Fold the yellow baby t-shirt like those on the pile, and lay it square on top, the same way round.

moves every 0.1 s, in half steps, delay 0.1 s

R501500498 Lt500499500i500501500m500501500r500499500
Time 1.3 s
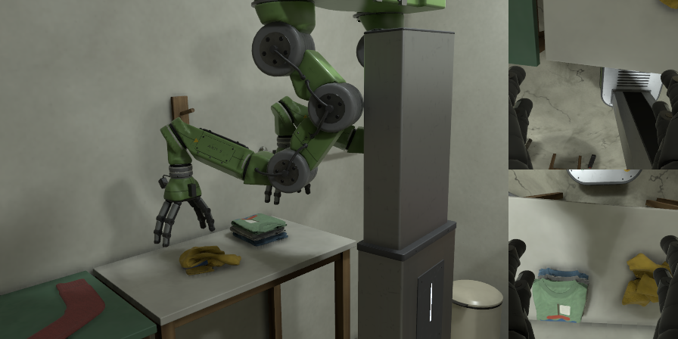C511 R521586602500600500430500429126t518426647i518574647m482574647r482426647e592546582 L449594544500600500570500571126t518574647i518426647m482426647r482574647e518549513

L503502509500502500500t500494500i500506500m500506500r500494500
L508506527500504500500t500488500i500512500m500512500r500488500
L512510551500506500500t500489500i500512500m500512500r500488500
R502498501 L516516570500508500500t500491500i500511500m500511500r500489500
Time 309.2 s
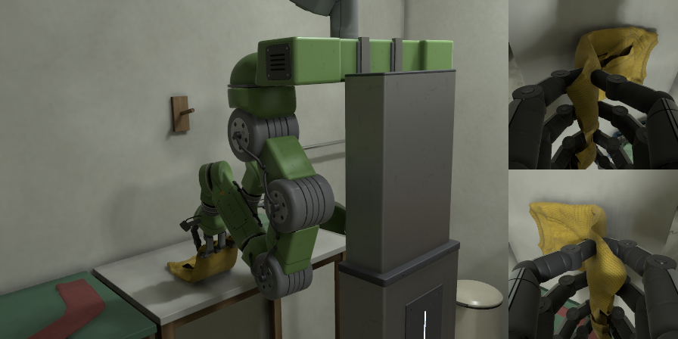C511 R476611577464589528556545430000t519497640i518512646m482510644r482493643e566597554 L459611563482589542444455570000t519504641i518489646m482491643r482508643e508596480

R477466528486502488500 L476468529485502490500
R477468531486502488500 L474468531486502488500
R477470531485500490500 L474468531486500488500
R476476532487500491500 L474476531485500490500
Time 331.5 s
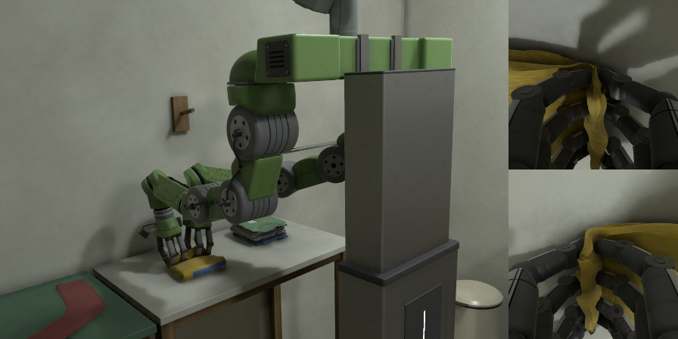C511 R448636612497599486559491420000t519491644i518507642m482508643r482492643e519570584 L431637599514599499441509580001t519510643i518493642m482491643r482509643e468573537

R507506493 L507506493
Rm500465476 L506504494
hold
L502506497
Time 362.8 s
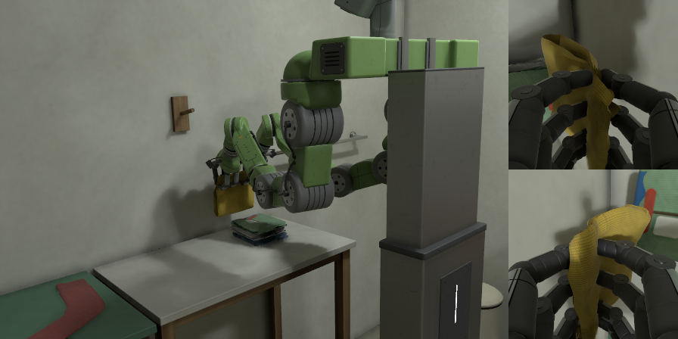C511 R487589676456581538550557435003t518489645i518508642m482508643r482491644e567579613 L469589662475581552451443565003t519511645i518492642m482492643r482509644e512573566

B503472499
B502484500
hold
hold
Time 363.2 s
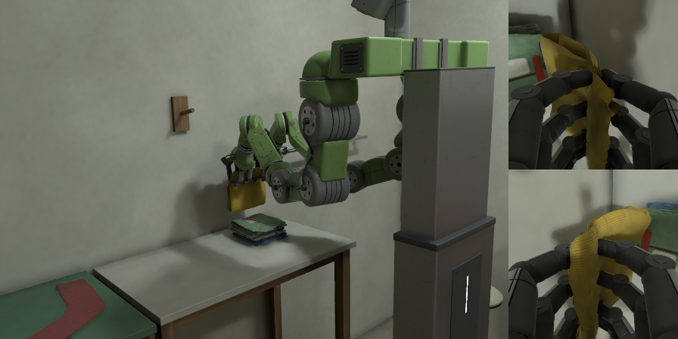C511 R497589685456581538549557434003t518489645i518508642m482508643r482491644e576579622 L479589672474581552451443565003t519511645i518492642m482492643r482509644e521573575

hold
hold
hold
hold
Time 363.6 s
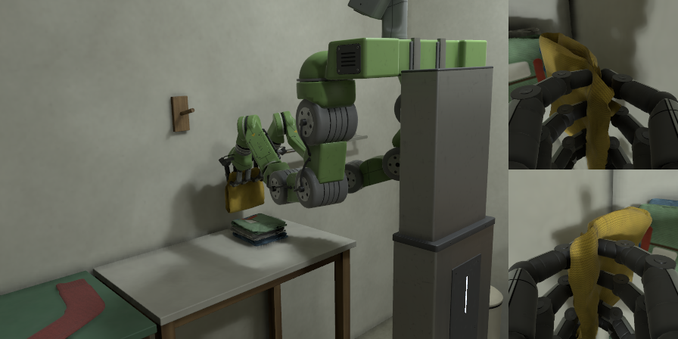C511 R495589684457581539550557435003t518489645i518508642m482508643r482491644e576579622 L478589670475581553450443565003t519511645i518492642m482492643r482509644e521573575

hold
hold
hold
hold
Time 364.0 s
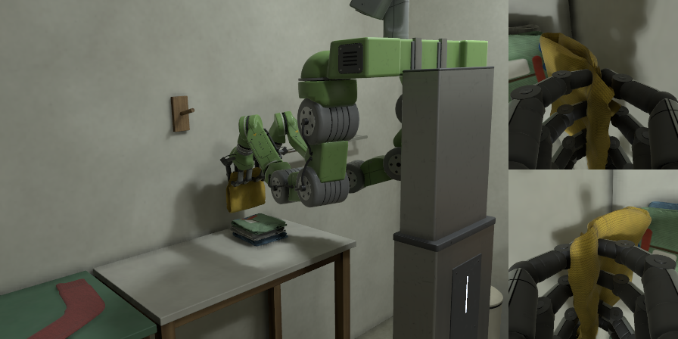C511 R496589685457581538549557435003t518489645i518508642m482508643r482491644e576579622 L479589671475581552451443565003t519511645i518492642m482492643r482509644e521573575

hold
R502504501 L502504501
R502508501502500501500 L502508501502500501500
R499514502503500502500 L499514502503500502500
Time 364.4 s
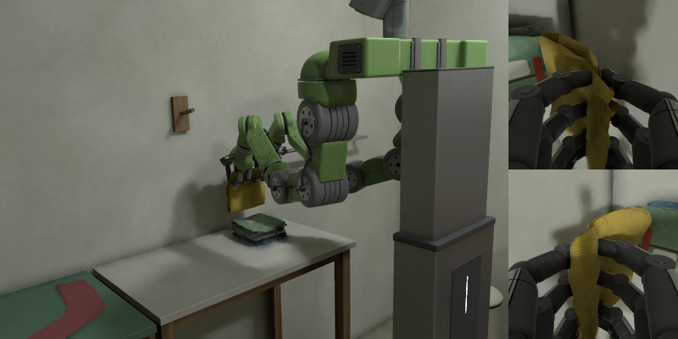C511 R496589685457581539550557435003t518489645i518508642m482508643r482491644e576579622 L478589671475581552451443565003t519511645i518492642m482492643r482509644e521574575

R497518501505500503500 L496520502505500503500
R496520502505502503500 L496524502504500505500
R499520502505502503500 L499522502504500505500
R501520498 L501518498
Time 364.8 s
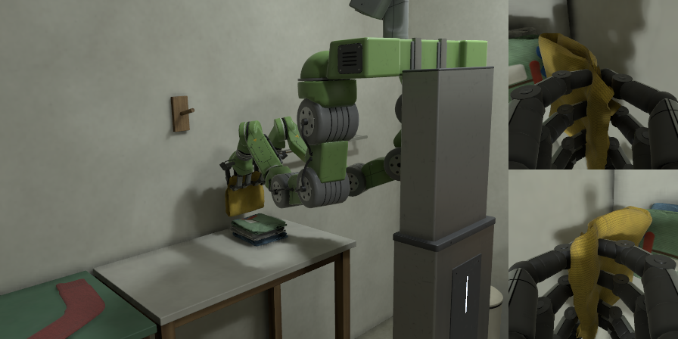C511 R495593685456580541548560436003t518489645i518508642m482508643r482491644e578582620 L478593672473580554452440564003t519511645i518492642m482492643r482509644e522576574

R506518492503500502500 L504518493503502502500
R510514485505500503500 L509516487503502502500
R513512480 L513514480503500502500
R516512479502502504500 L514510478503500502500
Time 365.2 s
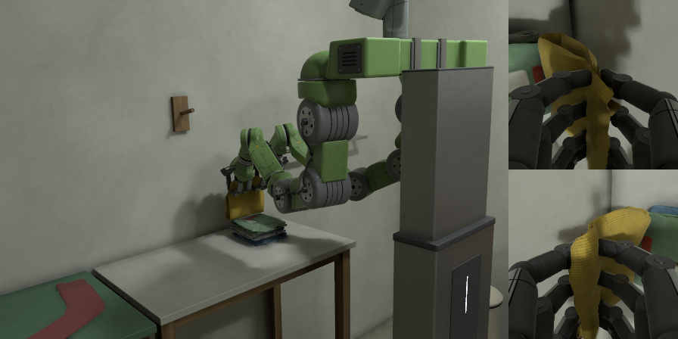C511 R496597684454578543547562437003t518489645i518508642m482508643r482491644e580585618 L478598671472578556454438563003t519511645i518492642m482492643r482509645e523580571

R516512479 L514512478503500502500
R516516479503500502500 L515514481503500502500
R516516479 L515518481
R516518477 L514518478502502501500
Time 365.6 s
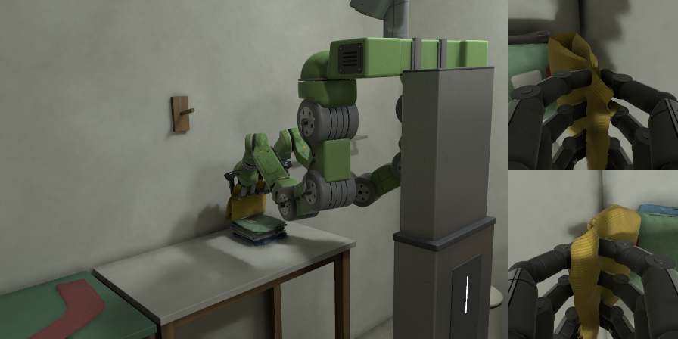C511 R499600681453577544545564438003t518489645i518508642m482508643r482491644e585589614 L481600668471576558454436562003t519512645i518493642m482492643r482509645e526584565

R516518477502502501500 L516518477
R517520475 L517518475
R517520475 L517520475502500501500
R517518478502500501500 L516520477
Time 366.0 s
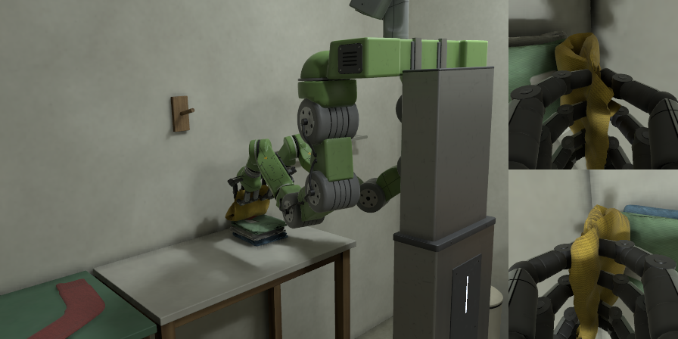C511 R502605676453575546544565438003t518489645i518508642m482508643r482491644e589592610 L484604663471576559455435562003t519512645i518493642m482492643r482509645e529587560

R516518479 L514520478502500501500
R513520480502500501500 L513518480
R512520482 L512520482502500501500
R512518482502500501500 L514518483
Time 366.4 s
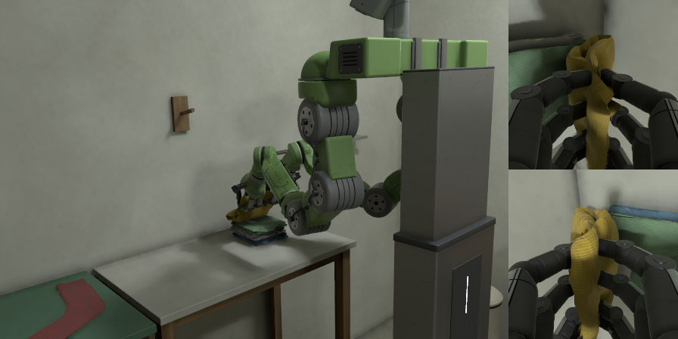C511 R505609671453575547544566439003t518489645i518508642m482508643r482491644e594595606 L487609658471575560456434561003t519512645i518493642m482492643r482509645e531590554

R514518483 L512518482502500501500
R512514486 L510514485
R508512488 L507510490
R504504493502500501500 L504506493
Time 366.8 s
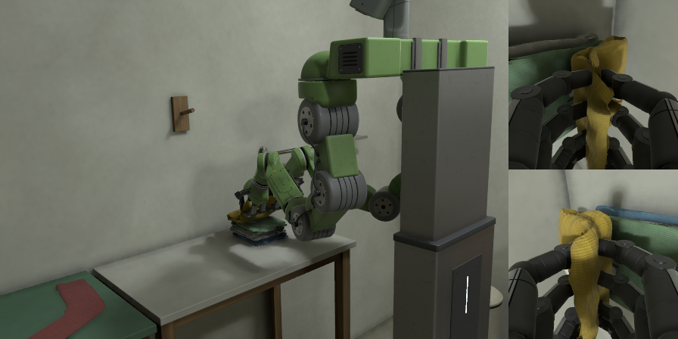C511 R507613668452574547544566440003t518489645i518508642m482508643r482491644e598597603 L489613655471574561456433560003t519512645i518493642m482492643r482509645e533592549

hold
hold
hold
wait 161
R502502497 L502502497
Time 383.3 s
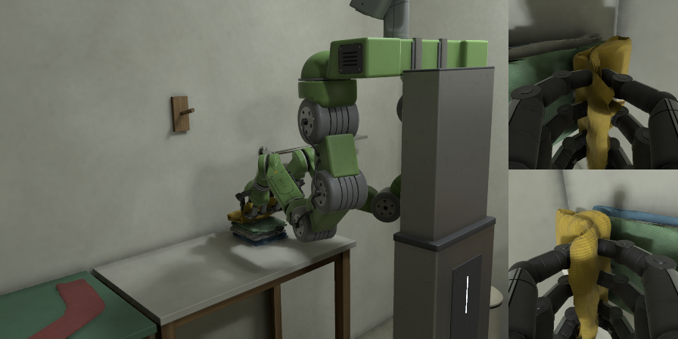C511 R508613667452574548544567440003t518489645i518508642m482508643r482491644e599598602 L490614654471574560456433560003t519512645i518493642m482492643r482509645e534593548

R504506493 L506506494
R509512489 L509510489501500503500
R512514486499500502500 L512514486
R512514486 L513516484
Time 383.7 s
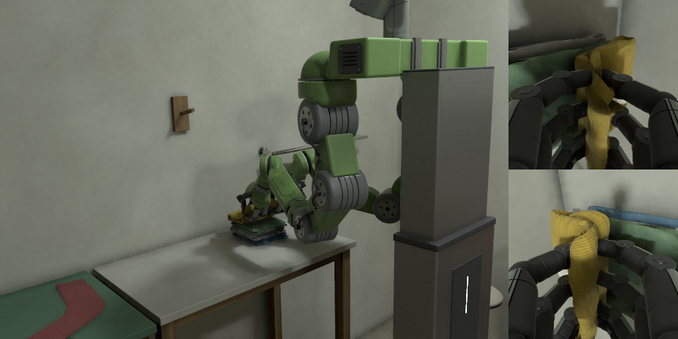C511 R509616666452574547544567440003t518489645i518508642m482508643r482491644e601598601 L491615653470574561457433560003t519512645i518493642m482492643r482509645e535593547

R512514486 L512514486
R510514485 L509512487
R509512487 L508512488
R508510491 L507508490
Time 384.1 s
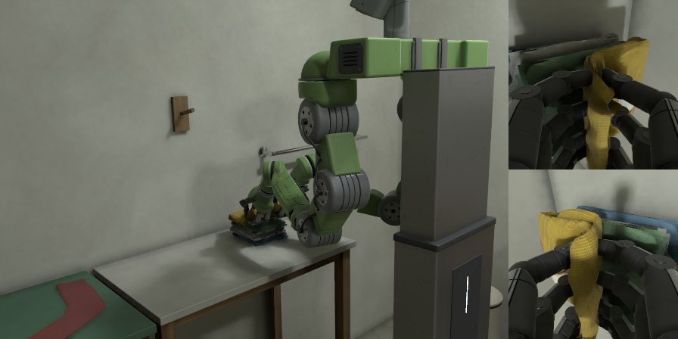C511 R511619663452574547543567440003t518489645i518508642m482508643r482491644e604600599 L493618650470574561457433560003t519512645i518493642m482492643r482509645e536595543

R507506493 L506506492
R503502495 L503504495
hold
L501500498
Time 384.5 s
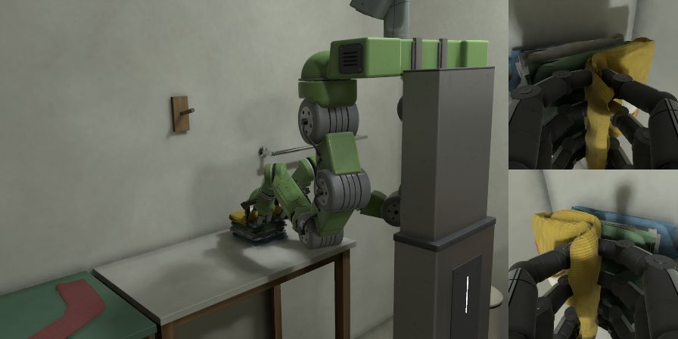C511 R512620662452574547543567440003t518489645i518508642m482508643r482491644e606600598 L494620649470574561457433560003t519512645i518493642m482492643r482509645e537595541

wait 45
Rt500523486i500471483m500469480r500533478 L501498498500502500500t500475486i500529484m500531481r500466478
R500498500t500511495i500487495m500485493r500516492 Lt500488494i500513495m500514493r500483491
R500496500t500497501i500505503m500505502r500496501 L500496500t500503500i500494503m500495502r500503500
R499494502t500493501i500511504m500511503r500490502 L499494502t500507501i500488504m500489503r500510502
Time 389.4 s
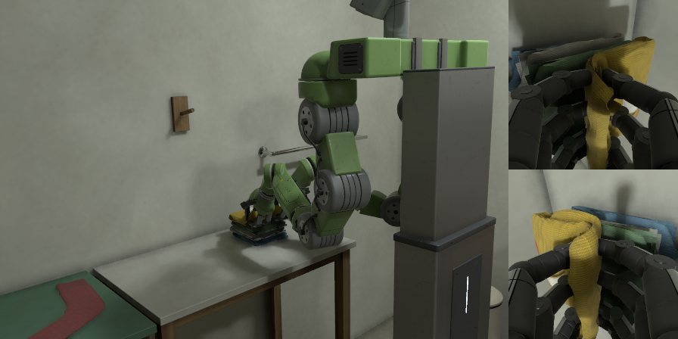C511 R512620662452574547543567440005t518488645i518508643m482508644r482491645e606600598 L494620649470574561457433561004t519513646i518492642m482492643r482509645e537595541

R501494503t500492501i500513504m500513503r500488502 L499494502t500507501i500487504m500487503r500511502
R501494503t501493501i500511503r500491502 L499494502t500506501i500489503
R499494502t500498501i500508502m500503501r500497501 L501494503t500502500i500496501m500497501r500503500
Rt500497500i500509501m500503500r500497500 L501494503501500498500t500502500i500497500m500497500r500503500
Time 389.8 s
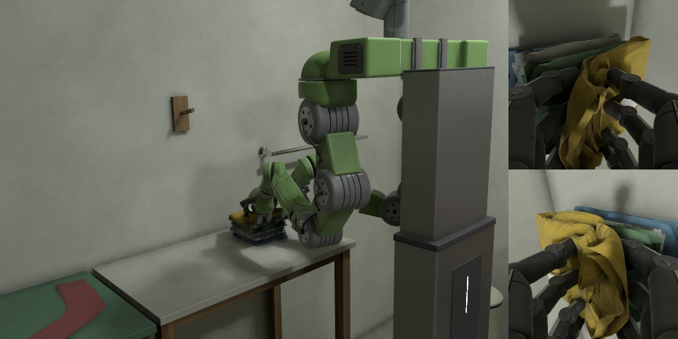C511 R511619663452574547543567440025t518479647i518520647m482520647r482480647e605600599 L493619650470574561457433561025t519520647i518479647m482480646r482520647e536595542

R500496500t500493500i500514500m500508500r500492500 Lt500507500i500493500m500493500r500508500
R501496498t500491500i500516500m500509500r500491500 L501494498t500509500i500492500m500491500r500510500
R502496497i500516500 L502494497
R506496494i500513500m500504500 L503494495i500496500
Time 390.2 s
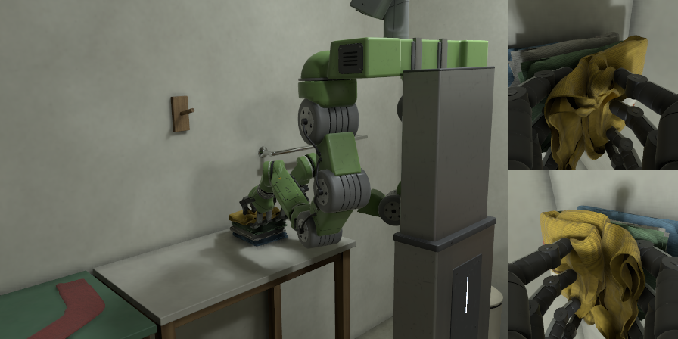C511 R511618663452574547543567440041t518472647i518529646m482527647r482473647e604600599 L493618650471574561457433560039t519528647i518473647m482473647r482527647e536595543

R506496494 L503494495
R504498493 L503494495
R503498495 L503494495
R504496493t500498500m500502500r500498500 L506496494t500502500i500498500m500498500r500502500
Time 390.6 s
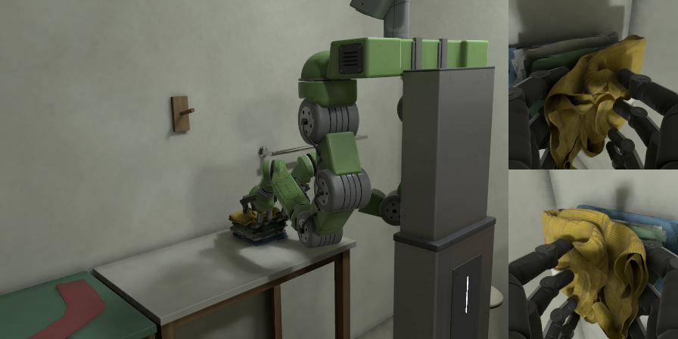C511 R512617662452574547543567440049t518470647i518535646m482530647r482471647e605600599 L494617649471574561457433560043t519529646i518470647m482471647r482530647e536594542

R508496491 L508496491
R512496486i500503501 L510494485m500498500
R513496480i500501501 L513496480
R517496475i500500501 L518496476
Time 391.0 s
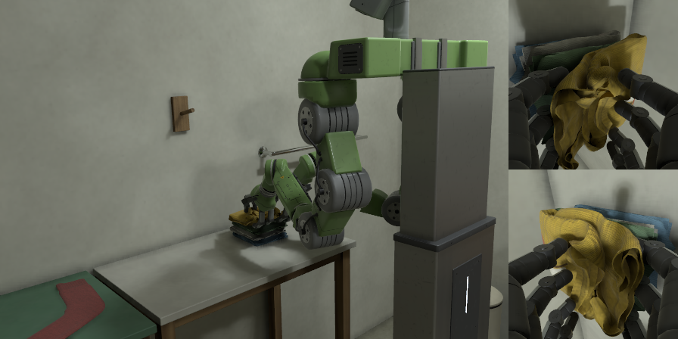C511 R513616660452574547543567439054t518468647i518538647m482531647r482469647e606600598 L495616647471574561457433560046t519531647i518468647m482469647r482531647e537594540

R519496474i500498500 L519496474
R519496474i500497500 L519496474
R519498474i500496500 L519498474
R518498476i500496500 L519498474
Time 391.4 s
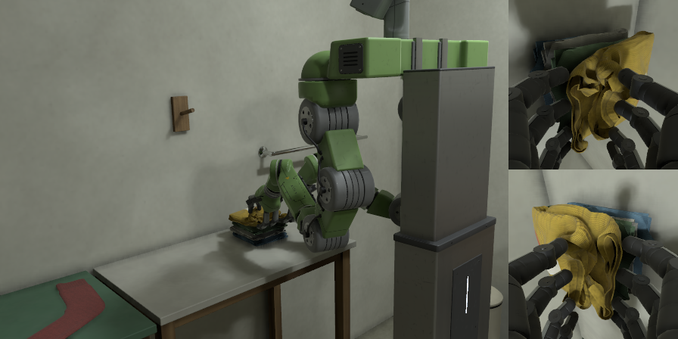C511 R517616655452574547543567440052t518468647i518536647m482532647r482469647e611600595 L499616642471574561457433560047t519531646i518468647m482468647r482532647e539595535

R519494474 L519496474
R521492473 L521492473
R520488470 L522488471
R522486471 L522486471
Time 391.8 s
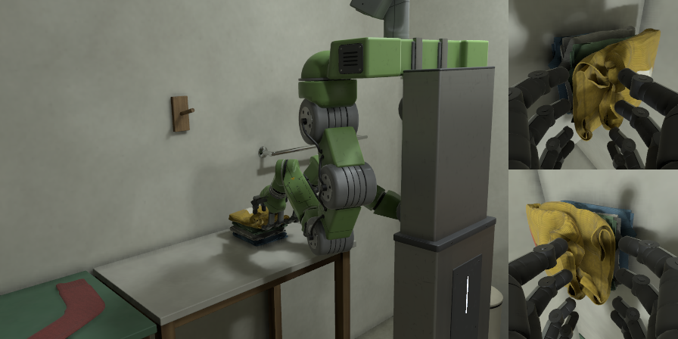C511 R521615650452574547543567440049t518468647i518533647m482532647r482469647e615600593 L503614637471574561457433560047t519531646i518468647m482468647r482532647e541595529

R522484471 L520484470
R521484473 L519484472
R517486478 L517488478
R512490482 L514492483
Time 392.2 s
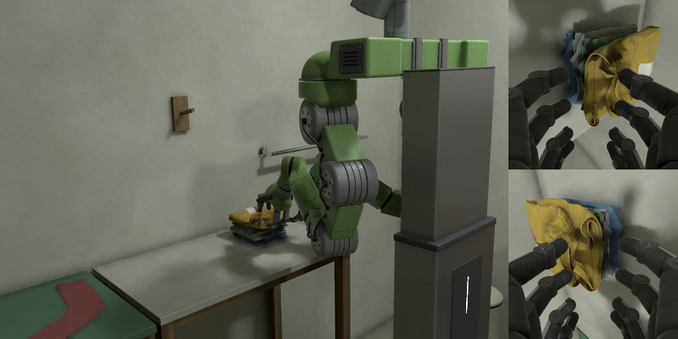C511 R525611644452574547543567440049t518468647i518533647m482532647r482469647e620600591 L507611631471574561457433560047t519531647i518468647m482468647r482532647e542594523

hold
L502498497
hold
hold
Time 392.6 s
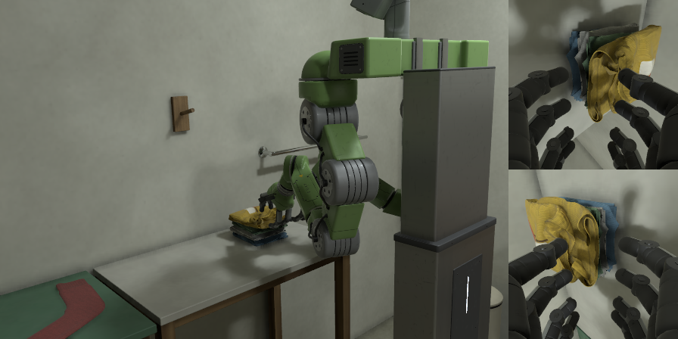C511 R526611642452574547543567440049t518468647i518533647m482532647r482469647e622599591 L508611629471574561457433560047t519531647i518468647m482468647r482532647e543593521

R500498500499500497500t500498500i500501500m500503500r500497500 L499496502497500498500t500503500i500497500m500497500r500503500
R498496503496500495500t500492500i500507500m500508500r500491500 L498494503495500497500t500509500i500492500m500492500r500508500
R494494506490500493500t500487500i500513500m500513500r500486500 L494494506492500494500t500514500i500487500m500487500r500514500
R492492509488500492500m500511500 L492494509488500492500i500489500m500489500
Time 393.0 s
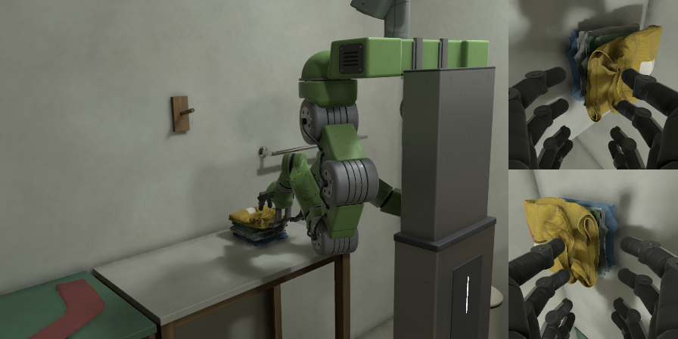C511 R526610643453576545545565438057t518463647i518536647m482536647r482464647e620599591 L508610630472576559456435562057t519537647i518464647m482464647r482536647e542593523

R491492511489500491500 L491492511487498491500r500507500
R491490511489500491500 L492492509487498491500m500497500
R492492509487502491500 L492490509487500491500
R493492507487500491500 L492490509487500491500
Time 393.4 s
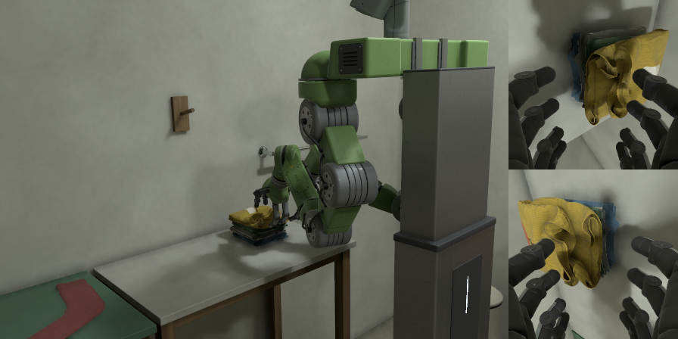C511 R524609645459582539549556433074t518455647i518545647m482545647r482455647e612597594 L506609632477583551451444567074t519546646i518455647m482455647r482545647e540591531

R490490508489500491500 L492490509488500492500
R492490509489500491500t500497500i500503500m500503500r500497500 L492492509488500492500t500502500i500497500m500497500r500503500
R491492511488500492500t500491500i500508500m500509500r500491500 L491492511488500492500t500508500i500491500m500491500r500509500
R489494512488500492500t500486500i500514500m500514500r500486500 L489494512488500492500t500513500i500486500m500486500r500514500
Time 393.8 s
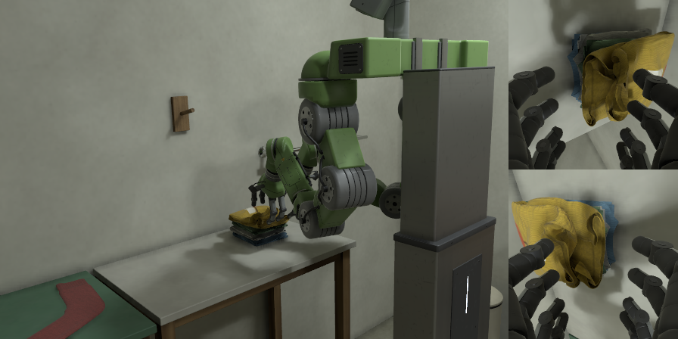C511 R522608647464588531552546428078t518453647i518547647m482546647r482453647e604594598 L504608634482588544448454572077t519547647i518454647m482454647r482547647e537587540

R488496514488500492500 L488496514488500492500
R487498516488500492500i500507499 L489496517489500491500
R489498517488500492500 L488498518489500491500
R489498517491500492500 L486498517490500493500
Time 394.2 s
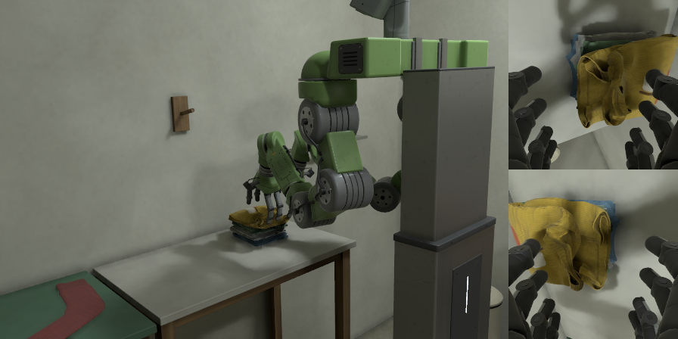C511 R519607650470592523554537425103t518441647i518559647m482559647r482441647e597590603 L502607637488593536446464576101t519559647i518441647m482441647r482559647e534583548

R486498517491500492500 L487498516490500493500
R487498516490500493500 L487498516490500493500
R487498516490500493500 L487498516490500493500
R489498517490500493500t500498500i500502500m500503500r500498500 L487498516490500493500t500503500i500498500m500498500r500502500
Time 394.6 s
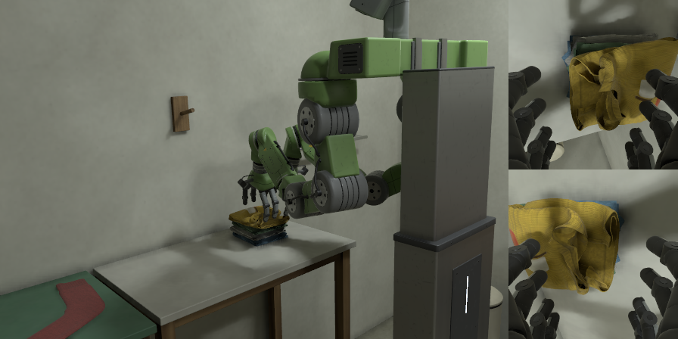C511 R516607653475596516556528422103t518441647i518560646m482559647r482441647e590586608 L498607641493596529444473578102t519559647i518441647m482441647r482559647e530579556

R490502515490500493500t500495500i500504501m500505500r500495500 L490502515490500493500t500505500i500495500m500495500r500505500
R491508511490500493500i500504501 L492508512491500492500
R494516508492500494500i500502500 L493516507493500493500
R497522505493500496500 L495522504493500496500
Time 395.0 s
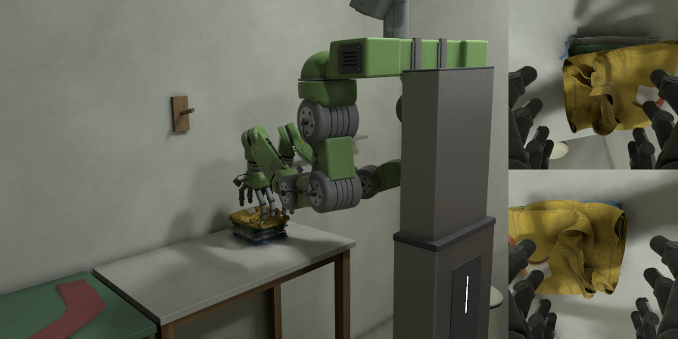C511 R514609656480598509558519420112t518436647i518564647m482563647r482436647e585582613 L496609644499598521443482580111t519564647i518437647m482437647r482564647e526574563

R499524502495500497500 L499524502495500497500
R500522500495500497500 L500522500497500498500
R501520498 L502522497498500499500
R503520495 L503520495
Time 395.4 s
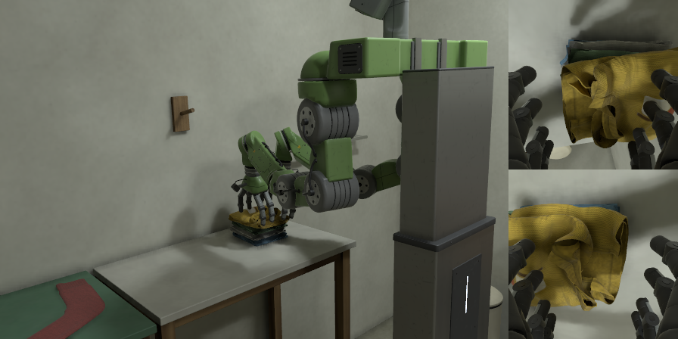C511 R514614657483598505558514420112t518435647i518564647m482564647r482436647e584582614 L496614644501598518442486581111t519564647i518436647m482436647r482564647e525574565

R504518493 L505516496
R503512495 L504510498
L502506497
hold
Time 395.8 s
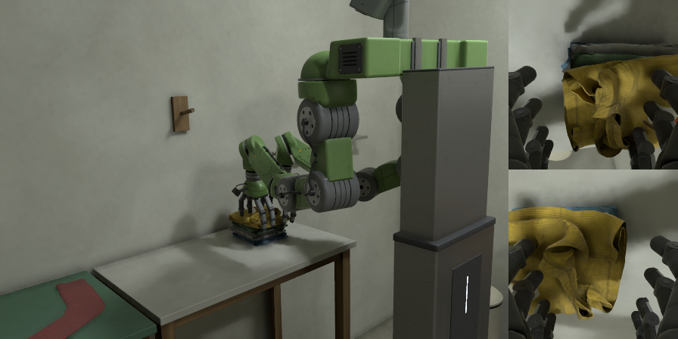C511 R514618656483598505558514420112t518435647i518564647m482564647r482436647e584584614 L496617644501598518442486581111t519564647i518436647m482436647r482564647e525576565

hold
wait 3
R505498496 L503498495
R507498493 L506500492
R508498488 L511500488
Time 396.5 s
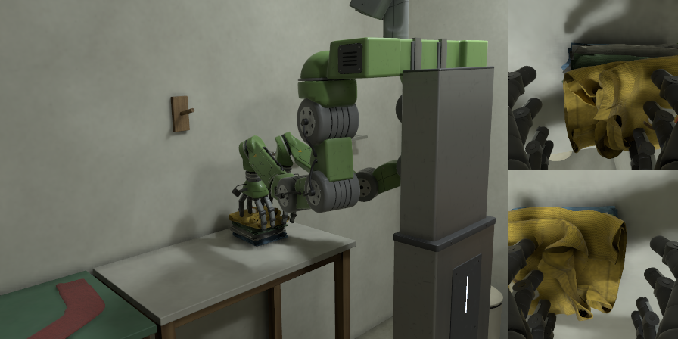C511 R514618656483598505558514420112t518435647i518564647m482564647r482436647e585584613 L496617643501598518442486580111t519564647i518436647m482436647r482564647e526576564

R510500485 L512498486
R512498486 L511498483
R512498486 L510498485
R512498486 L512500486
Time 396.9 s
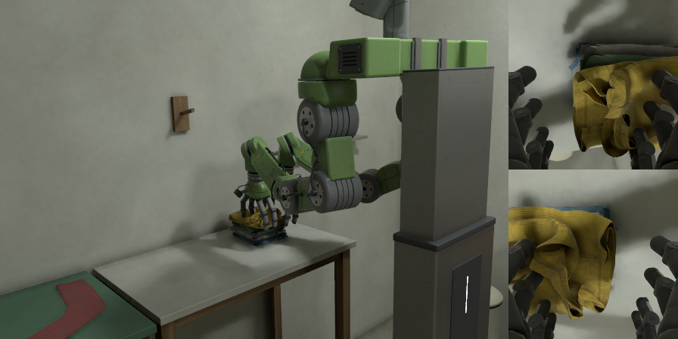C511 R516617654483598505558514420112t518435647i518564647m482564647r482436647e587585612 L498617641501598518442486580111t519564647i518436647m482436647r482564647e527577561

R510498485 L512496486
R510498485499500502500 L512498486
R512496486 L510498485
R512496486 L510498485
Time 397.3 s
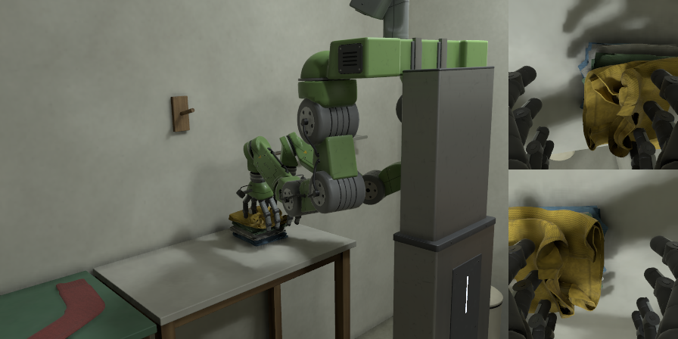C511 R518617651483598505558514420112t518435647i518564647m482564647r482436647e589586610 L500617638501598518442486580111t519564647i518436647m482436647r482564647e528578559

R512498486 L512496486
R512500486 L512500486
R510500485 L510500485
R510500485 L510500485
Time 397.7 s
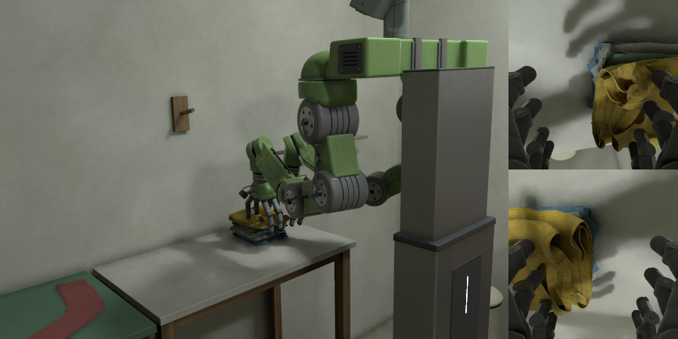C511 R520617648482598505558514420112t518435647i518564647m482564647r482436647e591587608 L502617635501598518442486580111t519564647i518436647m482436647r482564647e530578556

R510500485 L510500485
R508500488 L508500488
R507500493 L507498493
R505500496 L505498496
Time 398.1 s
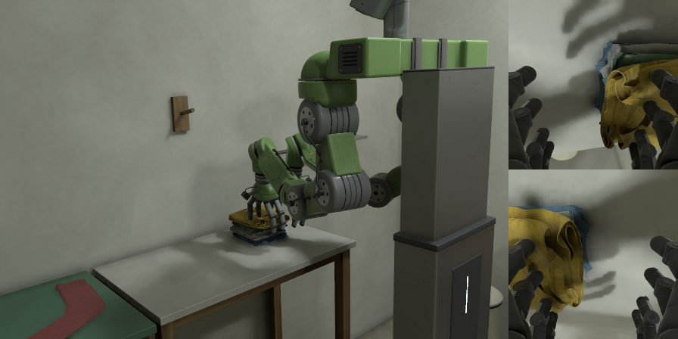C511 R522617646482598505558514420112t518435647i518564647m482564647r482436647e593587606 L504617633501598518442486580111t519564647i518436647m482436647r482564647e531579553

hold
R501498498
hold
L501500498
R501504498 L501504498
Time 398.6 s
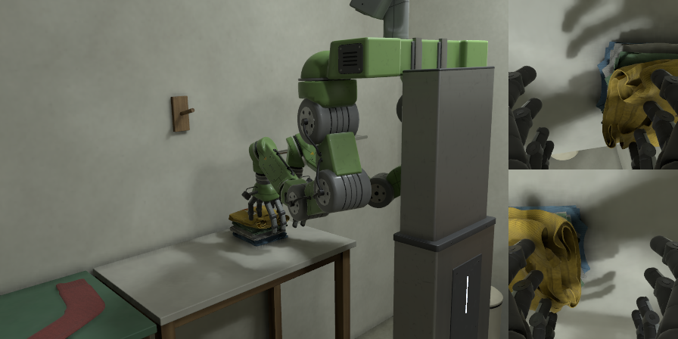C511 R522617645482598504558514420112t518435647i518564647m482564647r482436647e594587606 L504617632501598518442486581111t519564647i518436647m482436647r482564647e531579553

R501508498 L503508499
R500510500 L503510499
R500510500 L503510499
R501510498 L502512501
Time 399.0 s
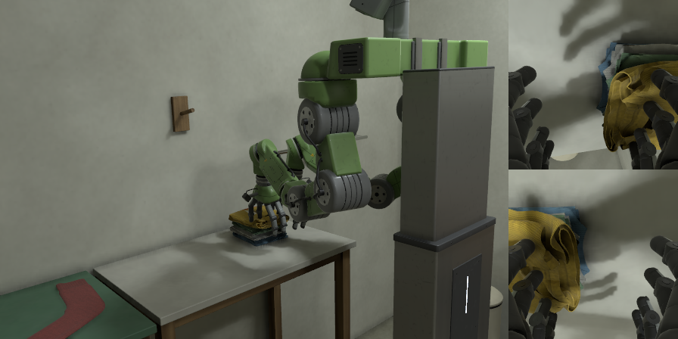C511 R522619645483598504558514420112t518435647i518564647m482564647r482436647e594588606 L505619632501598518442486581111t519564647i518436647m482436647r482564647e532580553

R503510499 L502510501
R503510499 L503510499
R501510498500502500500 L501510498
R501510498 L501510498
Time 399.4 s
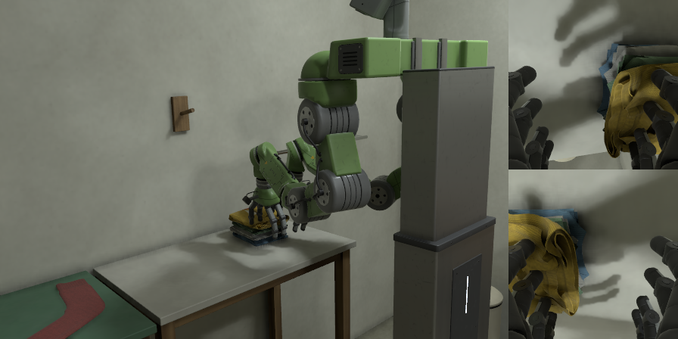C511 R522621645482598504558514420112t518435647i518564647m482564647r482436647e594589606 L505622633501598518442486581111t519564647i518436647m482436647r482564647e532581553

R504508498t500501500 L502506497
R505504496 L504502493
R506502494 L504500493
R507502493 L504500493
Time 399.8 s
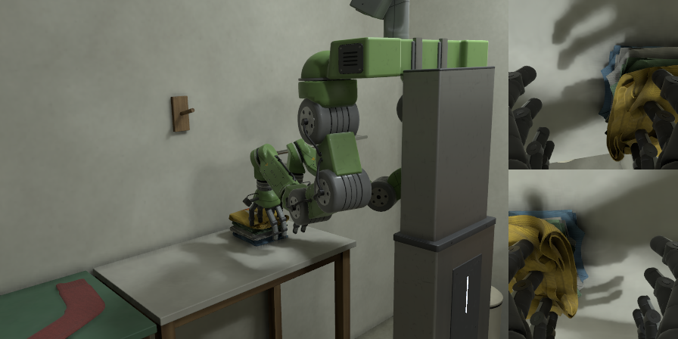C511 R523622645482598505557515419114t518434646i518564647m482564647r482436647e595590605 L505623632501598518442486580112t519565646i518436647m482436647r482565647e532582552

R509502494t501503501 L506500492
R509502494t501504501 L506500492r500499500
R509502494 L504500491t499499501
R507502493t500505501 L504500491
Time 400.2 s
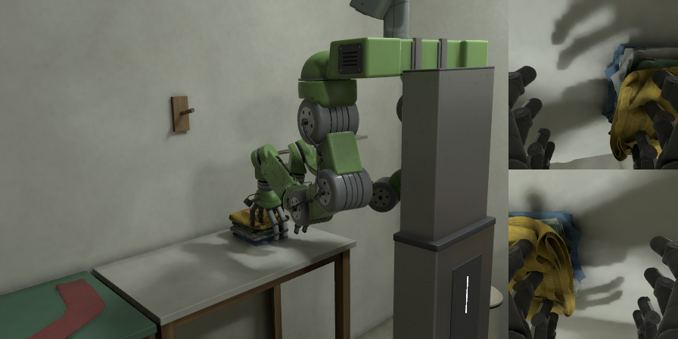C511 R524622644482598505557515420114t519434646i518564647m482564647r482436647e596590605 L506623631501598518442486580113t519565646i518436647m482436647r482565647e533582550

R506502494 Lt499498501
Rt500505501 Lt500498500
Rt500505501 Lr500499500
Rt500505501 Lt500498500
hold
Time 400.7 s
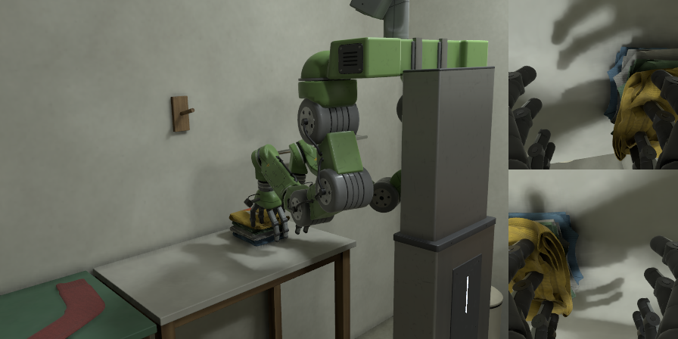C511 R524622644482598505557515419113t519435646i518564647m482564647r482436647e597591604 L506623630501598518442486580112t518564647i518436647m482436647r482564646e533582550

R505500496t500505501 L503500495t500498500
R507500493 L504500493
R509502494 L504500491
R509500494 L503498492t501499500
R506494494 L502492494
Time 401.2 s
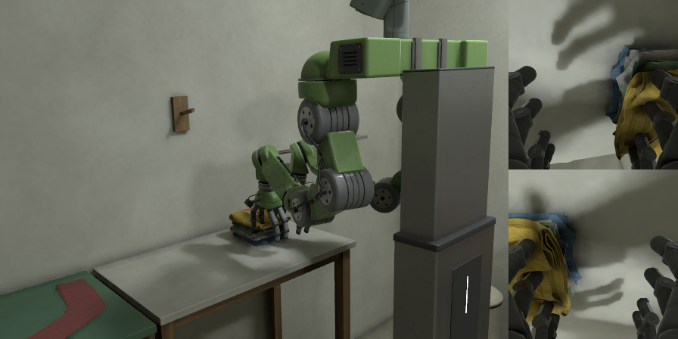C511 R525622643482598505557515419111t518437647i518564647m482564647r482436647e598591604 L506623629501598518442486580111t518563646i518436647m482436647r482564646e533582549

R505488496 L502486497
R502484497 L502482497t500501500
R502482497t500499500 L502480497
R501474498t500497500 L504474498
